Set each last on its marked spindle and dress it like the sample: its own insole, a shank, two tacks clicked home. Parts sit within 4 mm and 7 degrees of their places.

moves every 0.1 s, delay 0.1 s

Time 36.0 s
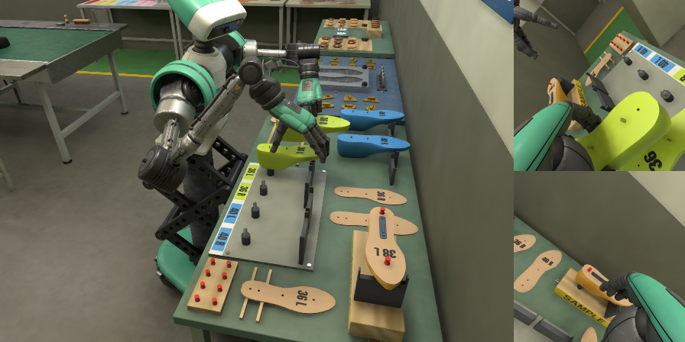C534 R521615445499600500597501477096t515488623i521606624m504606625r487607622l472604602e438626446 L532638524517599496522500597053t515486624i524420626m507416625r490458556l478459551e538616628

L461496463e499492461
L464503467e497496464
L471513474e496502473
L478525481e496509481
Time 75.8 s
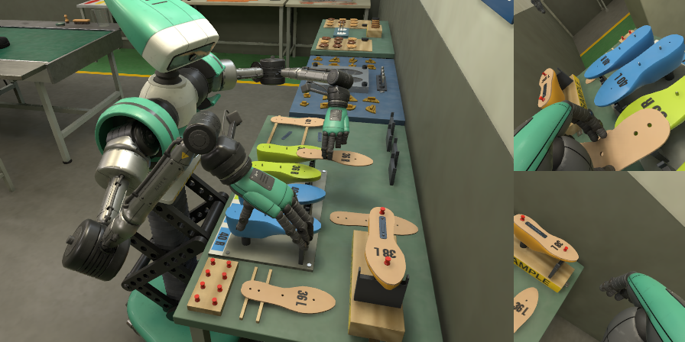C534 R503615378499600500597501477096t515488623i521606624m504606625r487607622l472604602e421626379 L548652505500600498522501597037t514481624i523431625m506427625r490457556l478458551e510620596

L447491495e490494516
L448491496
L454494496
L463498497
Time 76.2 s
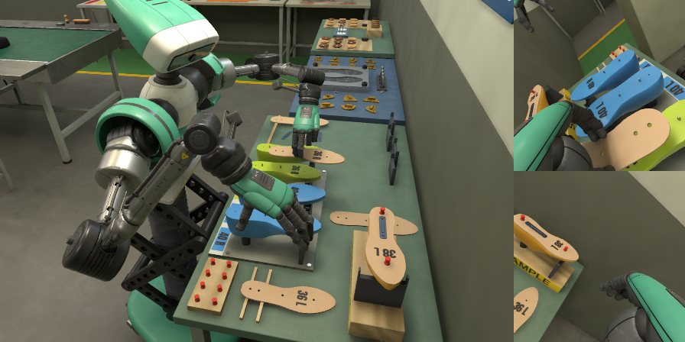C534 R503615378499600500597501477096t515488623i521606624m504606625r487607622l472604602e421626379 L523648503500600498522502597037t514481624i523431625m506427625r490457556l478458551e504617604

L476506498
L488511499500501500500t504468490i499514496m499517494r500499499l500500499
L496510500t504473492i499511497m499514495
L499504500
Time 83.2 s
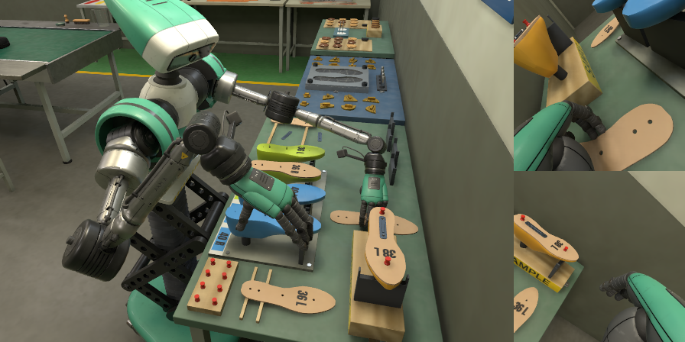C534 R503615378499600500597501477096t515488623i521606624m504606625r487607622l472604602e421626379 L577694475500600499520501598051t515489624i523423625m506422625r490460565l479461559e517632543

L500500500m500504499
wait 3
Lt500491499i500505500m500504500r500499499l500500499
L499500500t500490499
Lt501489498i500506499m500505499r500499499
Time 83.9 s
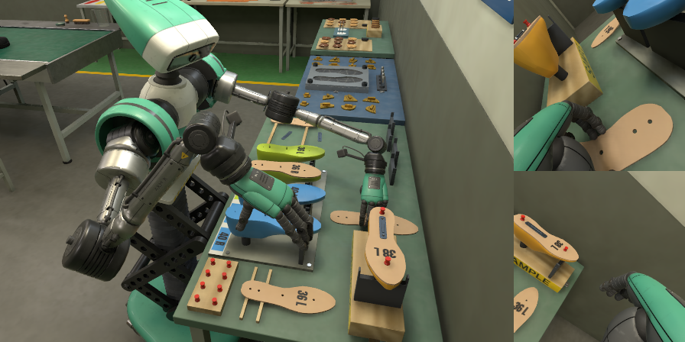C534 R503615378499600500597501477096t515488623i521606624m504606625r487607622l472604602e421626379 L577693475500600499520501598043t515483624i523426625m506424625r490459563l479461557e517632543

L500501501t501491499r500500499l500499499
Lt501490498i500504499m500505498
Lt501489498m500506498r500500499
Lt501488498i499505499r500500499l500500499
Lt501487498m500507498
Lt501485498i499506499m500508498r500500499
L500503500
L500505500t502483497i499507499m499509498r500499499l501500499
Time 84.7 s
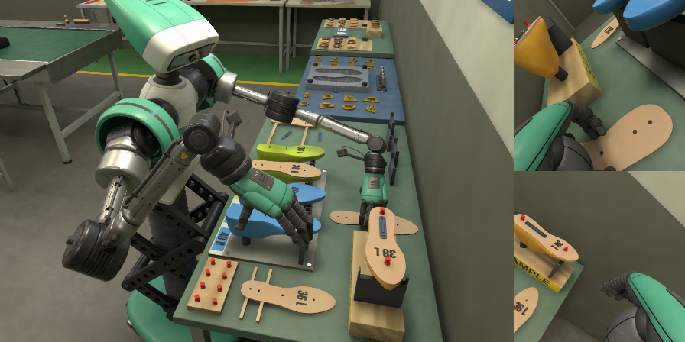C534 R503615378499600500597501477096t515488623i521606624m504606625r487607622l472604602e421626379 L577693475500600499520501598042t515483624i523427625m507424625r490459561l478460556e517632543

L500506500
Lt502480496i499508498m499509497
L500505501
L500502501t502478495i499509498m500510497r500500499
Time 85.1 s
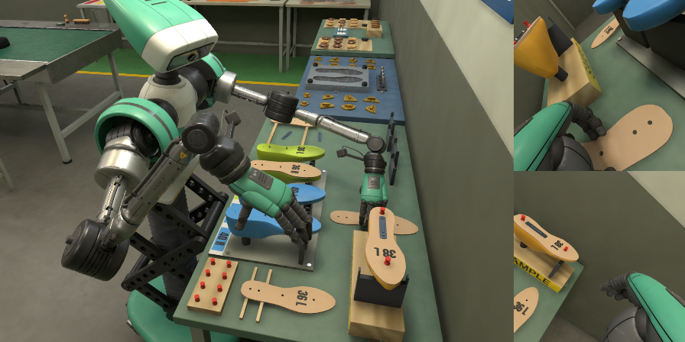C534 R503615378499600500597501477096t515488623i521606624m504606625r487607622l472604602e421626379 L577693475500600499520501598042t514483624i523427625m506425625r490458561l479460555e517632543

L500500501
L500497500t502476495i499511498m500512497l500499499e502495502
L500488500t503475494r500500499e503492505
L500476500t503474494i499512498e505491509
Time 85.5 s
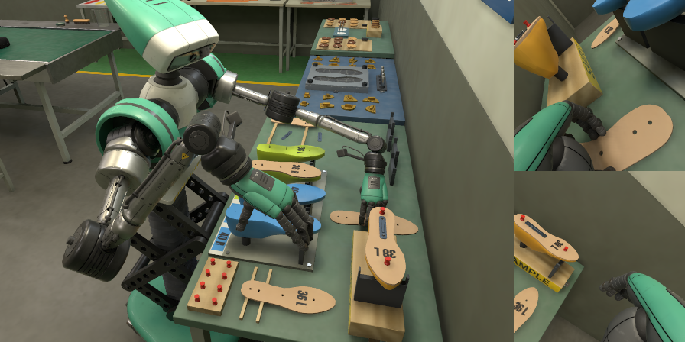C534 R504615378499600500597501477096t515488623i521606624m504606625r487607622l472604602e421626379 L577693475500600499520501598042t514483624i523427625m507424625r490459560l479459554e517630545

L500463500t503473493m499513496r499499499l500500499e506488513
L500452500t503472493i499513497m499514496e507482513
L499446500t503471492m499515495r500499499e507478512
L498445500t503470492i499514497r500500499
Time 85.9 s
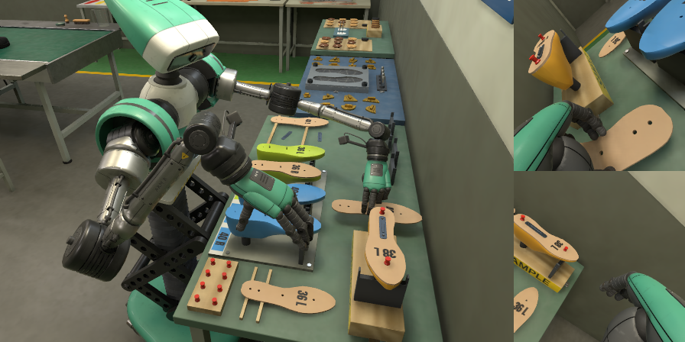C534 R504615378499600500597501477096t515488623i521606624m504606625r487607622l472604602e421626379 L577676475500600499520501598042t514482624i523427625m507424625r490458559l478459553e520623550

L494449498t504469491i499515496m499516495l500500499
L488454495t504468490r500500499
L480461492t504466490i499515496m499517494
L472467489
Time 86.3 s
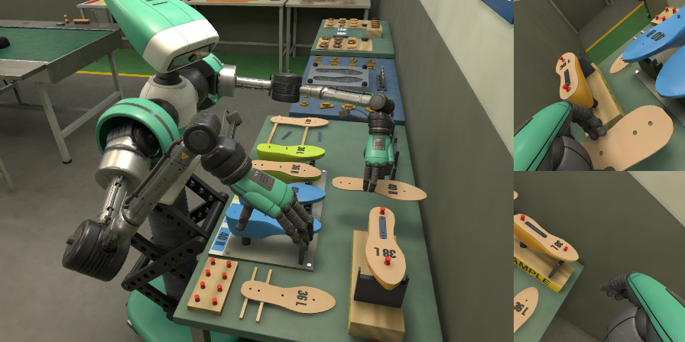C534 R504615378499600500597501477096t515488623i521606624m504606625r487607622l472604602e421626379 L574656474500600499520501598042t514482624i523427625m507424625r490458558l478459552e521617554

L464476486t505464489i498517496m498518494r500499499e501493515
L457482483500501500500e501494514
L452488481t505462487i498517495m498519493l500499499e500497511
L449491481500501501500e500499507
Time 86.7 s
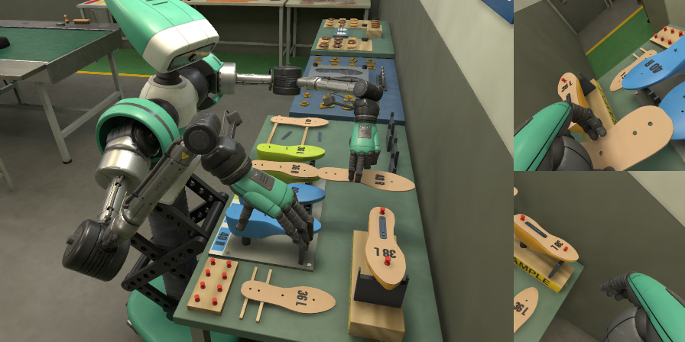C534 R503615378499600500597501477096t515488623i521606624m504606625r487607622l472604602e421626379 L558646467501600499521501598041t513482624i523427625m506424625r490457557l478459552e522614560

L448492480t505461486i499518495r500500499e500498503
L448493480e500497499
L448492479
L448491479
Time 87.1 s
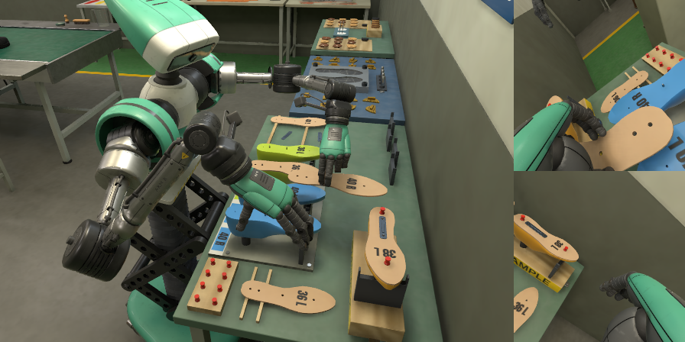C534 R504615378499600500597501477096t515488623i521606624m504606625r487607622l472604602e421626379 L536643458500600499522501598041t512482624i523427625m507424625r490457556l478458551e521613560

L448492480500501500500t505468490i499514496m499516494
L449492480t505471492i499513497m499515495
L451495481t505472493i499512497m499514496e500491484
L455501482t505473493e499493484
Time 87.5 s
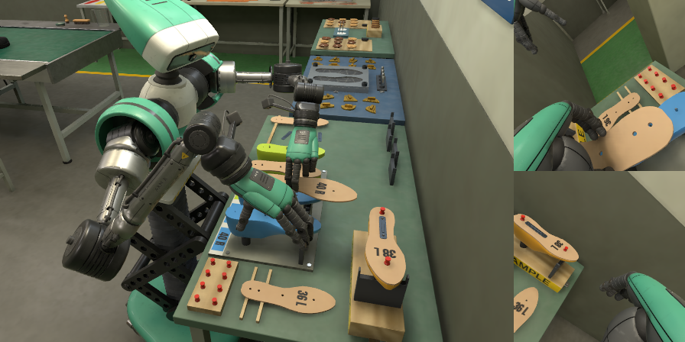C534 R503615378499600500597501477096t515488623i521606624m504606625r487607622l472604602e421626379 L514640450500600499522501597041t513482624i523427625m507424625r490457556l478458551e521610554

L466514487e499501488
L479524492
L491528497t504471492i499513497m499515495
L497523499t504473493m499514496
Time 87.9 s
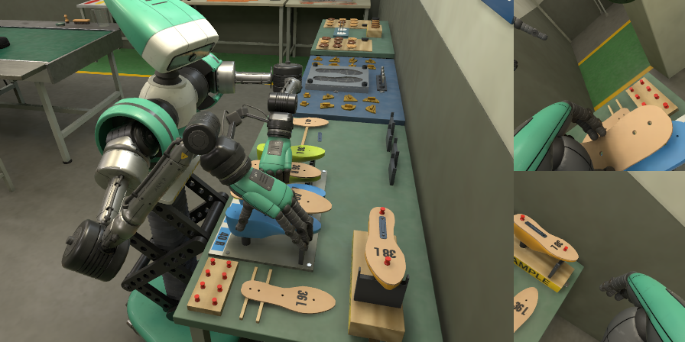C534 R503615378499600500597501477096t515488623i521606624m504606625r487607622l472604602e421626379 L502647444500600499523501597041t514482624i523427625m506424625r490457556l478458551e521612550

L500514500
Li500512497
hold
hold
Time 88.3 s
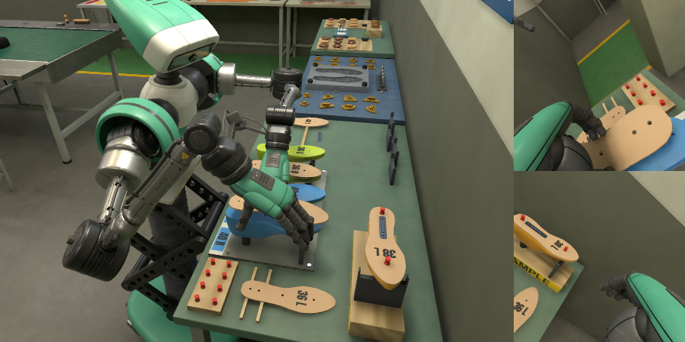C534 R504615378499600500597501477096t515488623i521606624m504606625r487607622l472604602e421626379 L502652444500600499523501597041t514482624i523427625m506424625r490457556l478458551e521614551

L497504505
L494510509499499499500
L492513511499498499500
L492511510
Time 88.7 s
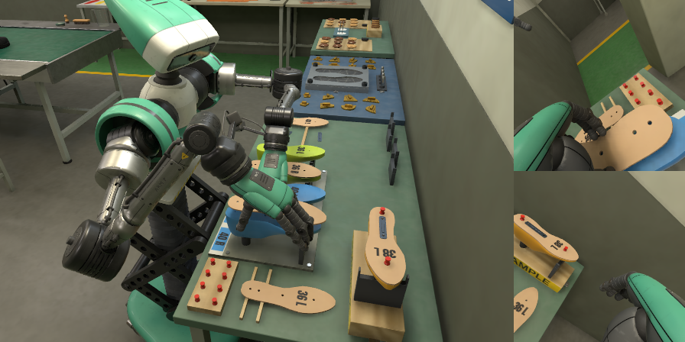C534 R504615378499600500597501477096t515488623i521606624m504606625r487607622l472604602e421626379 L501654446500600498522501598041t514482624i523427625m507424626r490457556l478458551e521615553

L495511506500499500500
L498510502
L500510500
L500509500
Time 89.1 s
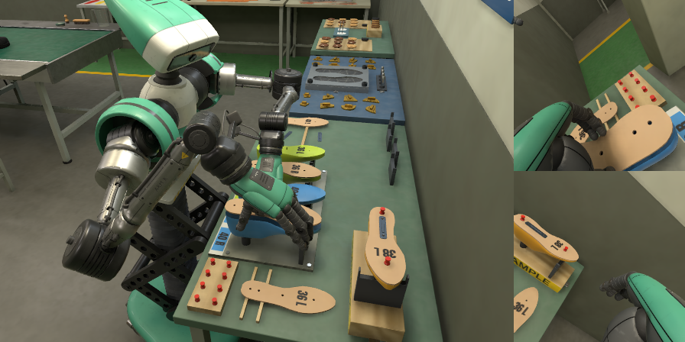C534 R503615378499600500597501477096t515488623i521606624m504606625r487607622l472604602e421626379 L498659449501600498520502598041t514482624i523427625m507424626r490457556l478458551e521618555

L500509500
L500509501e500500501
Le500499500
L500501500
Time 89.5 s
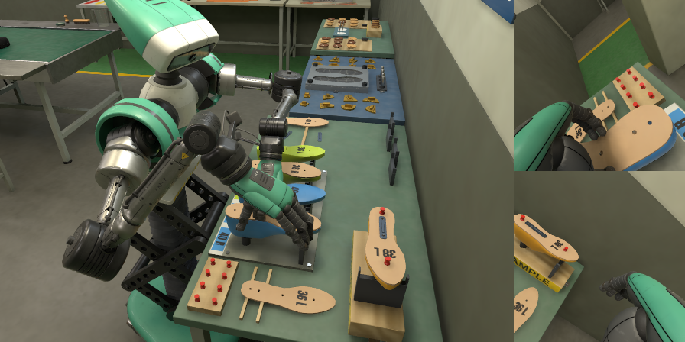C534 R503615378499600500597501477096t515488623i521606624m504606625r487607622l472604602e421626379 L498663449501600498520502598042t514482624i523427625m507424625r490457556l478458551e521619556

Lt504469491i499515497m499516495
Lt504465489i499517496m499518494
Lt504464488i499517495m499518493
Lt503473493i499511498m499513496r500501502l501500501
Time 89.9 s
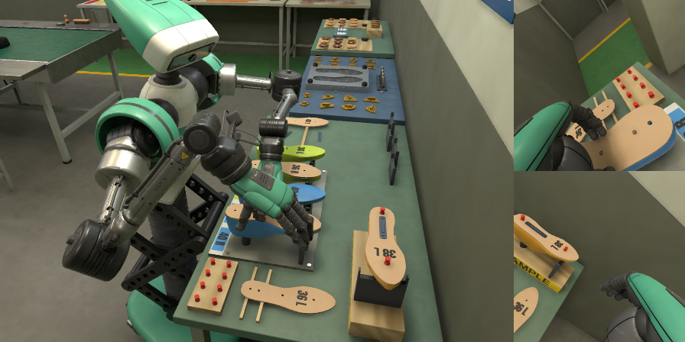C534 R503615378499600500597501477096t515488623i521606624m504606625r487607622l472604602e421626379 L498663448501600498520502598041t514482624i523427625m507424625r490457556l478458551e521619556

L500499501t502492499i500499500m499501499r500502506l501501502
Lt502506500i500491500m499493500r500502505l501502507
L500498500t502509500i501489500m499492500r500501507
L499491499t501511500
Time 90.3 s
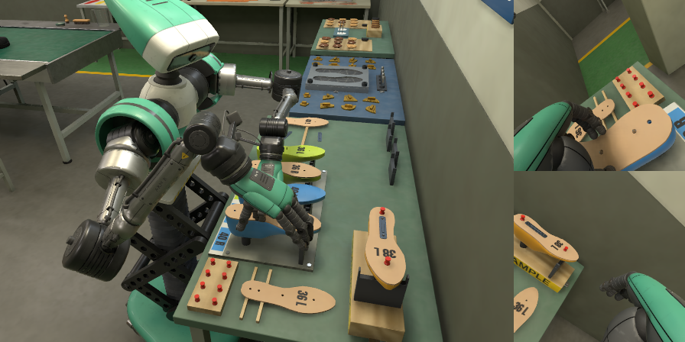C534 R504615378499600500597501477096t515488623i521606624m504606625r487607622l472604602e421626379 L498662449501600498520502598051t515485624i524420625m506419625r490459562l479460557e521619556

L500481500t500506500i500497500r500501503l500501502
L501469504t500501500m501500500r500500502
L502461508m500501500l500500501
L504461517
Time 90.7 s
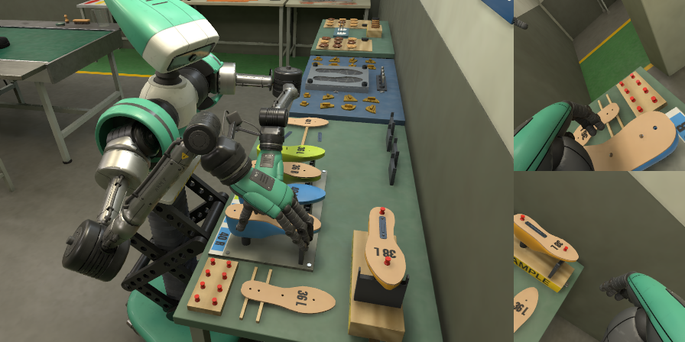C534 R503615378499600500597501477096t515488623i521606624m504606625r487607622l472604602e421626379 L499653450501600498520502598059t515491624i524416625m507416625r490460566l479461559e521616556

L506466527t500499500e500485524
L509474538e498489536
L511480546e495494543
L512484549
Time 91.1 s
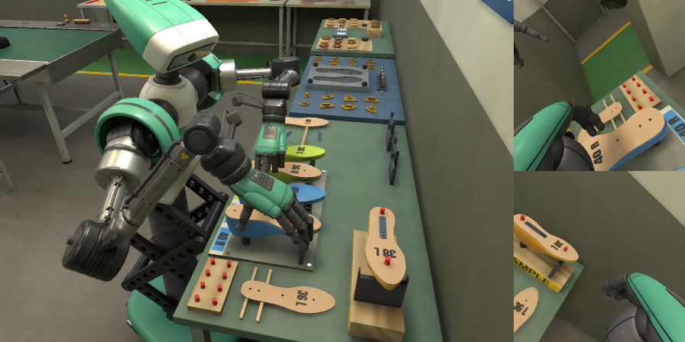C534 R503615378499600500597501477096t515488623i521606624m504606625r487607622l472604602e421626379 L502640462501600497520502598058t515490624i524417625m506417626r490460566l479461559e521610566

L512484550
L512485550
L512485549
L512485549
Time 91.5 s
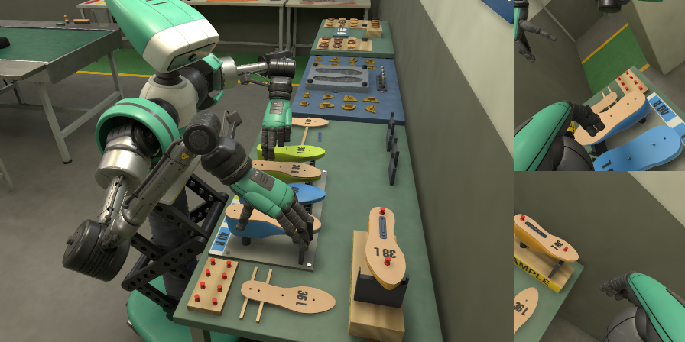C534 R503615378499600500597501477096t515488623i521606624m504606625r487607622l472604602e421626379 L507633485501600497520503598058t515490624i524417625m506417626r490460566l479461559e514610590

L512484550e476496541
L512485550e473495540
L511485549
L511485547
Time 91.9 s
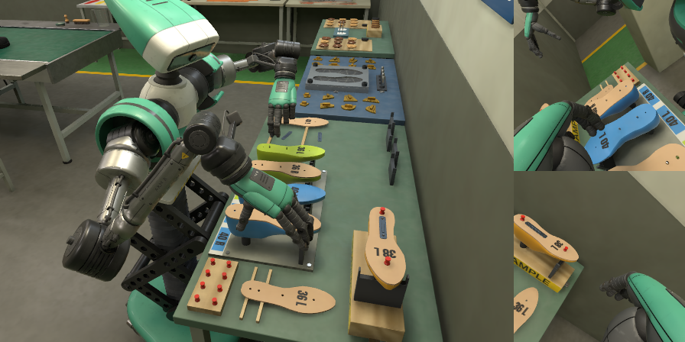C534 R503615378499600500597501477096t515488623i521606624m504606625r487607622l472604602e421626379 L511627503501600497520502598058t515490624i524417625m506417626r490460566l479461559e506609603

L511486543
L509490534
L506493523
L504497512
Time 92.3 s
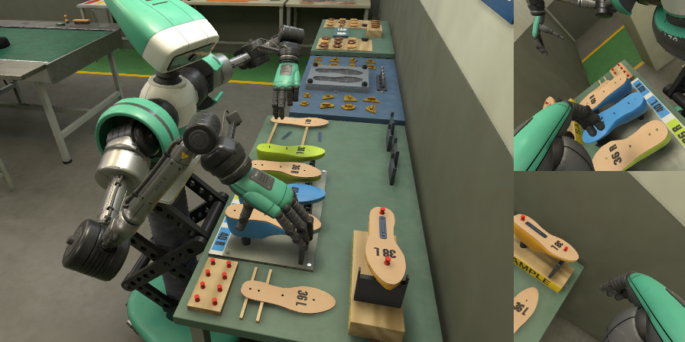C534 R503615378499600500597501477096t515488623i521606624m504606625r487607622l472604602e421626379 L515622520501600497520502598058t515490624i524417625m506417626r490460566l479461559e495609614

hold
hold
hold
hold
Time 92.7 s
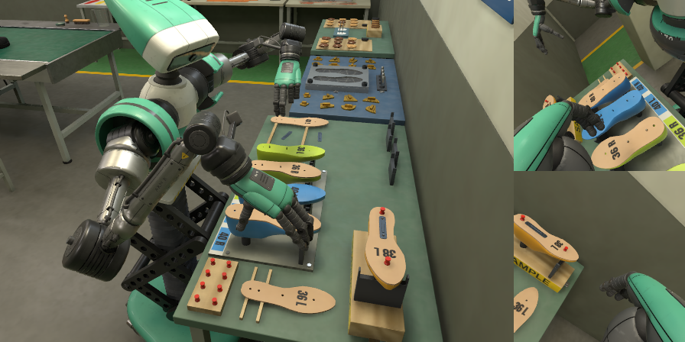C534 R503615378499600500597501477096t515488623i521606624m504606625r487607622l472604602e421626379 L515622522501600498520502598058t515490624i524417625m506417626r490460566l479461559e493609616

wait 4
Ri501500500r500492501l500499501
Ri502500500m501500500r500462496l502480507
Rm502500500r502437471l505448498
Ri502500500m502500500r502447450l507438471
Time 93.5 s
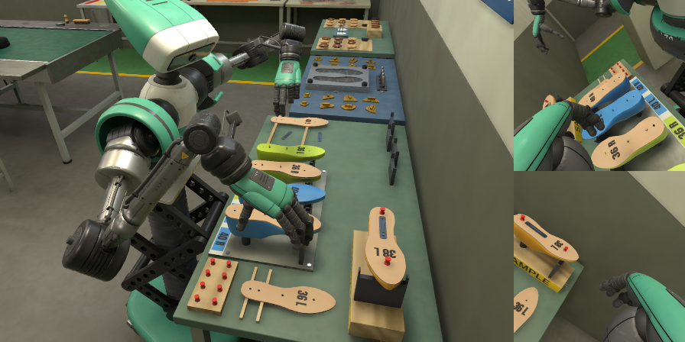C534 R503615378499600500597501477096t515488623i523605624m505606625r487566616l474580609e421626379 L515622522501600498520502598058t515490624i524417625m506417626r490460566l479461559e494609615

Rr502474451l505459452
Rr501496473
Rl500500485
Rl501500498
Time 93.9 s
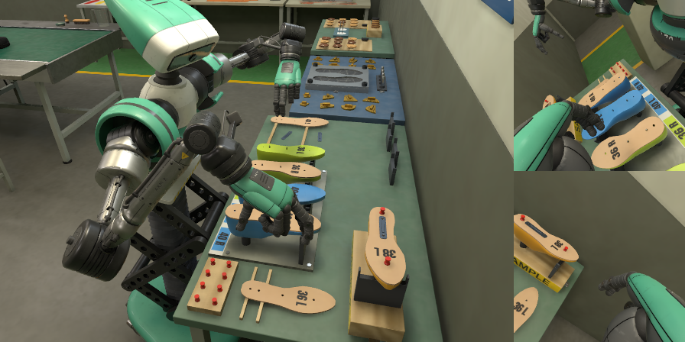C534 R503615378499600500597501477096t515488623i524605624m506606625r490540568l478539563e421626379 L515622522501600498520502598058t515490624i524417625m506417626r490460566l479461559e494609615

R500502501500498500500t500505501i500492501m500494500r500500499l500500497
R500506503500495500500t500511501i500486501m500489500
R501512505500491500500t500512501i500486500m500488500r500500499
R502518508501486500500t500513500i500489500m500488500
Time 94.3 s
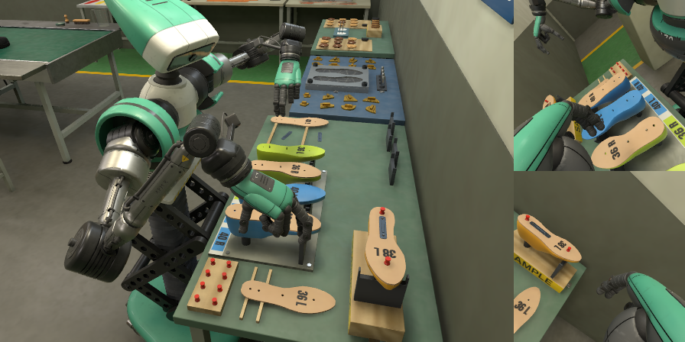C534 R504617379499600499598501482086t515496624i524594626m506598625r490540567l478539560e422628379 L515622522501600498520502598058t515490624i524417625m506417626r490460566l479461559e494609615

R502521509501483500500t500511500i500495500m500489500e499517505
R502523510501481500500t500506500i500496500m500495500e493512504
R502523510501481500500t500501500i500499500m501500500e494511504
R502522511501481500500t500508500i500495500m500497500r500500499
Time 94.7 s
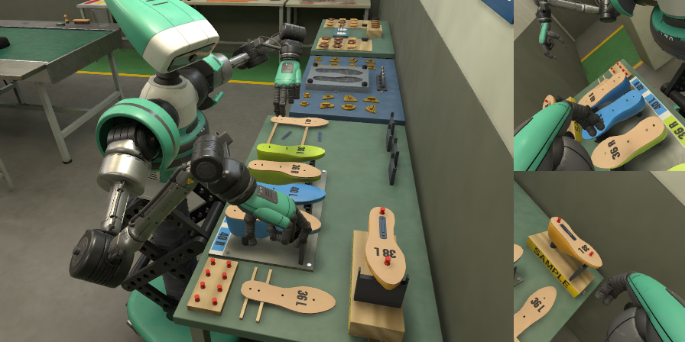C534 R505627383499600501599501510065t515507624i524586625m506588625r490540566l478539560e420636381 L516622522501600498520502598058t515490624i524417625m506417626r490460566l479461559e494609615

R502523511501481500500t500502500i500499500m500497500r500500499
R502524510500481500500t500508500i500496500m500496500
R503524510500481500500t500498500i500501500m500499500r500500501
R503523511501481500500t500497500
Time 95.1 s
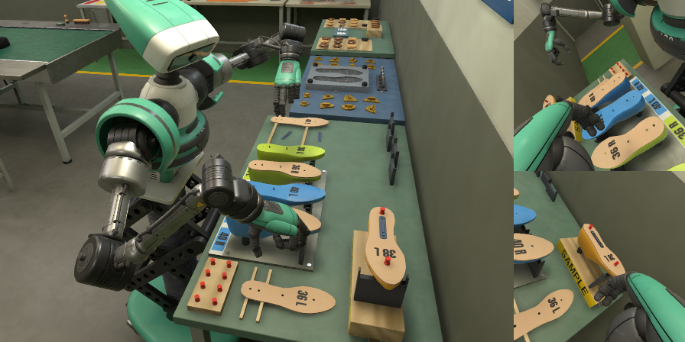C534 R505637387499600501593501537056t515513624i524583625m506584625r490540566l478539559e421641384 L516622522501600498520502598058t515490624i524417625m506417626r490460566l479461559e494609615

R502523511501481500500i500502500m500501500
R502523510501481500500
R502523510501481500500
R502523510501481500500
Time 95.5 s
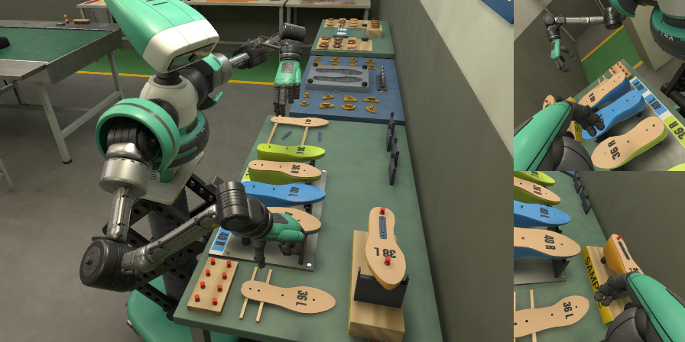C534 R506647392498600502579500562061t515509624i524585625m506585625r490540566l478539559e422645385 L515622522501600498520502598058t515490624i524417625m506417626r490460566l479461559e494609615

R502523511501481500500
R503523511501481500500
R503523511501481499500e505501501
R503523510500481499500e502495497
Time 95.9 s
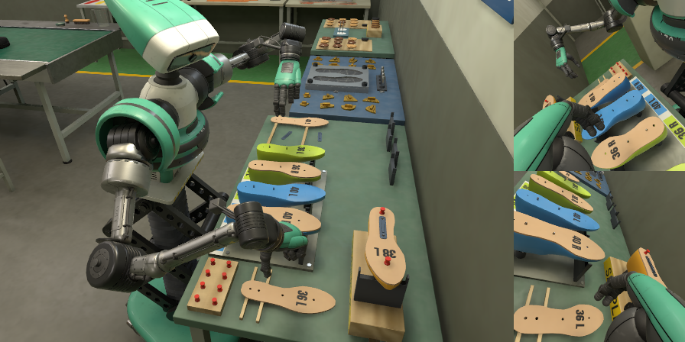C534 R507657397497600503558499581061t515509624i524585625m506585625r490540566l478539559e425647386 L516622522501600498520502598058t515490624i524417625m506417626r490460566l479461559e494609615

R502524510500481500500e505496498
R502526510501481500500
R502530510501482500500
R502537510501483500500
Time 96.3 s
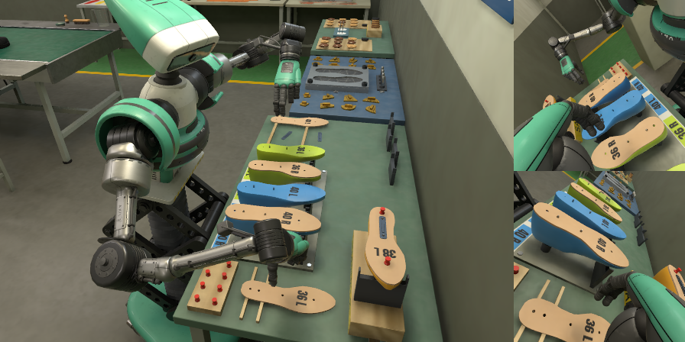C534 R508668401497600503534498594061t515509624i524585625m506585625r490540566l478539559e428647387 L515622522501600498520502598058t515490624i524417625m506417626r490460566l479461559e494609615

R502536508500487500500
R501530504500493500500
R500519501
L499500500
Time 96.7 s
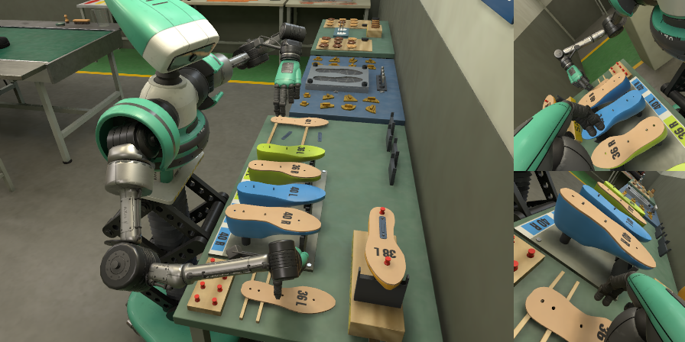C534 R508680403496600503522498598061t515509624i524585625m506585625r490540566l478539559e429650389 L516622522501600498520502598058t515490624i524417625m506417626r490460566l479461559e494609615

hold
hold
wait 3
R500499501500499500500
hold
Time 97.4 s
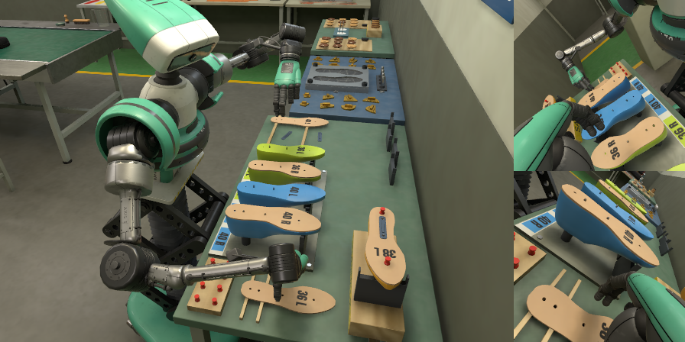C534 R508681403496600503522498598061t515509624i524585625m506585625r490540566l478539559e429651389 L515622522501600498520502598058t515490624i524417625m506417626r490460566l479461559e493609615

hold
hold
R500509501
R499518502501500501500
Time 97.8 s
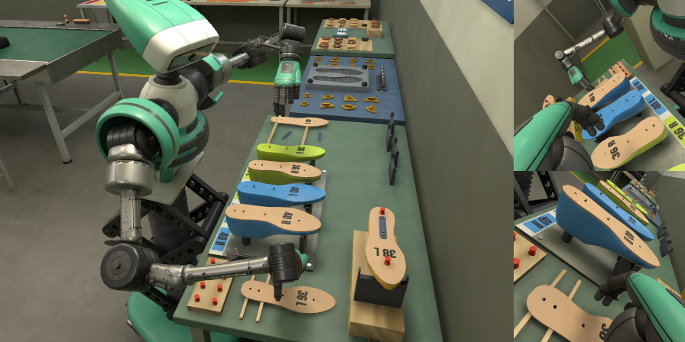C534 R509681403496600503521498598061t515509624i524585625m506585625r490540566l478539559e429651389 L515622522501600498520502598058t515490624i524417625m506417626r490460566l479461559e493609615

R499522502
R499520501501500501500
R499517501
R499514501
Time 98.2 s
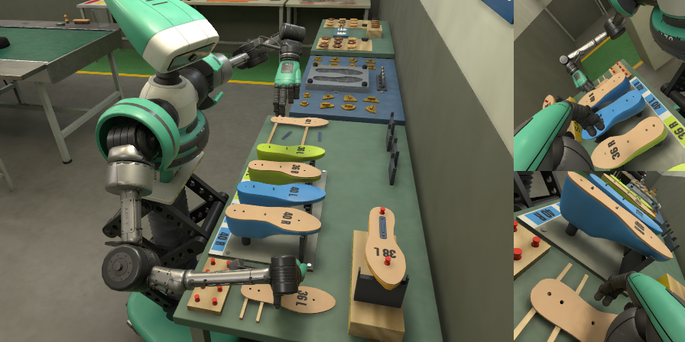C534 R508690404494600505521497598061t515509624i524585625m506585625r490540566l478539559e429653391 L515622522501600498520502598058t515490624i524417625m506417626r490460566l479461559e493609615

hold
R500503500
R500500500
Rt500505500i500495500m500495500
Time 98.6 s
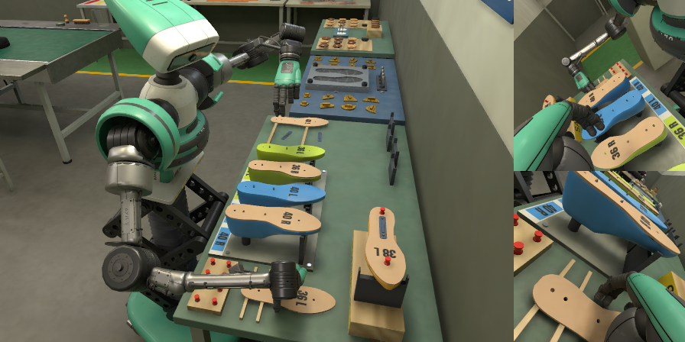C534 R508693404495600505521497598061t515509624i524585625m506585625r490540566l478539559e429654392 L515622522501600498520502598058t515490624i524417625m506417626r490460566l479461559e493609615

hold
Rt500505500i500495500m500495500
Rt500504500i500495500m500495500
Rt500504500i500495500m500495500
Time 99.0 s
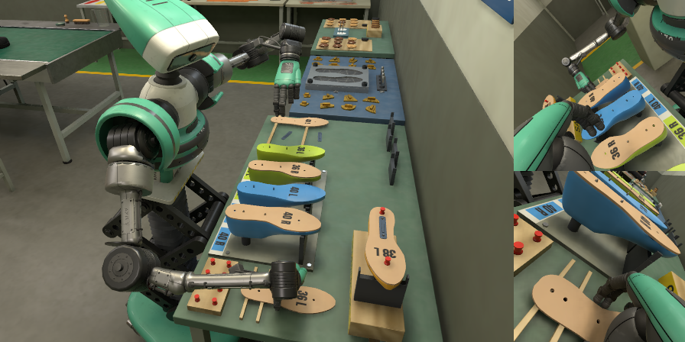C534 R508693404495600505521497598051t515514624i524579625m506579625r490540566l478539559e429654392 L515622522501600498520502598058t515490624i524417625m506417626r490460566l479461559e493609615

Rt500499500i500495500m500495500
Rt500507499i500497499m500497499r500500499
Rt500508499m500498499r500500498l501501499
Rt501511499m500498499r500500497l501501498
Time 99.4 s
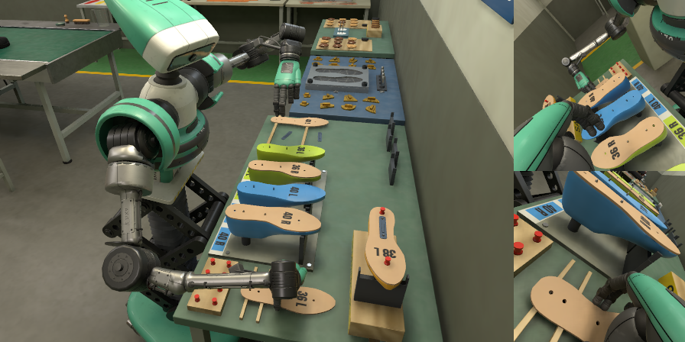C534 R508693404495600505521497598048t515513624i524576625m506577625r490540566l478539559e429654392 L515622522501600498520502598058t515490624i524417625m506417626r490460566l479461559e493609615

Rt501509499i499497500m500497499
R500499500
hold
Ri500496500m500496500
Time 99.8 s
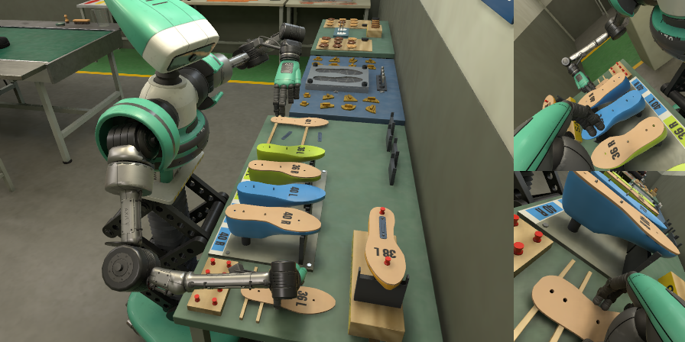C534 R508693404495600505521497598045t515516624i523576625m506577625r490540564l479540557e429654392 L515622522501600498520502598058t515490624i524417625m506417626r490460566l479461559e494609615

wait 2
R500500500t500507500i500497500m500495499
hold
R500500500
Rt500508499i500497500m499494499r500501499l500500499
Rt500509499
R500500500t500511498i500496499
Rt501510498m500493498r500500499l500500499
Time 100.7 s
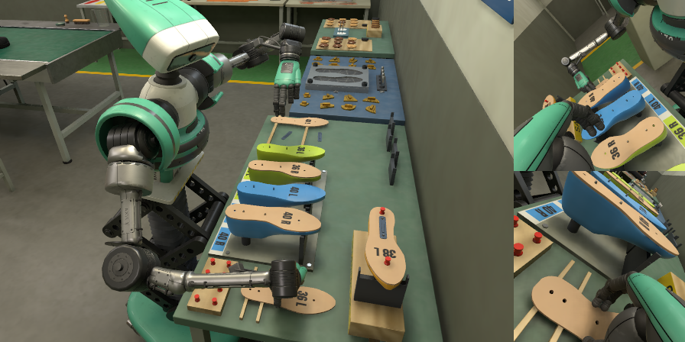C534 R508692404495600504521497598038t515521624i523572625m506575626r490541563l479540557e429654392 L515622522501600498520502598058t515490624i524417625m506417626r490460566l479461559e493609615

Rt501510498i500496499
Rt501511498i499495499m500492498r500500499
R500503500t501513498i499494499
R500505500
R500506500t501515497i499493499m499491498r500501499l500501499
R500507500
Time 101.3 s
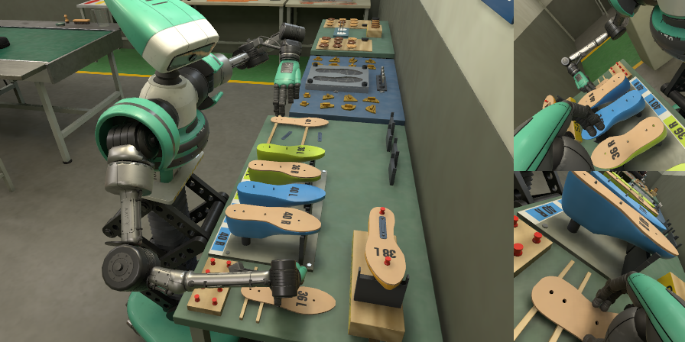C534 R508692404495600504521497598038t515521624i523572625m507575625r490541562l478540556e429654392 L515622522501600498520502598058t515490624i524417625m506417626r490460566l479461559e493609615

R500505500t501517496i499492498m499490497r500500499
R500502500t502518496m499489497r500500499
R500500500t502520495i500491498m499489496l501500499
R500497499
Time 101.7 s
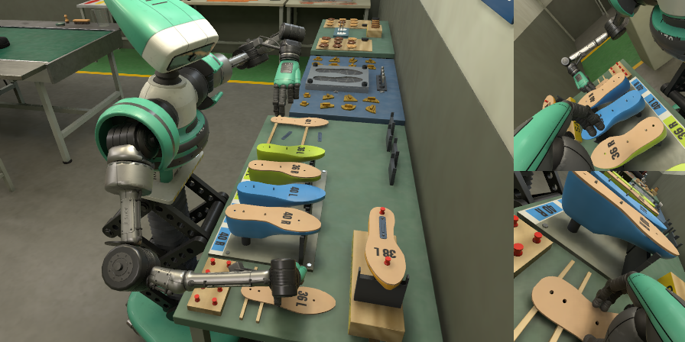C534 R508692404495600504521497598038t515521624i523572625m507575626r490541560l478541555e429654391 L515622522501600498520502598058t515490624i524417625m506417626r490460566l479461559e493609615

R499490500t502522494i499490498m499488496r500500499
R499481500
R499470500t502524493i499489497m499487496l500500499
R497460500t502525493i499488497m500486496r499501499
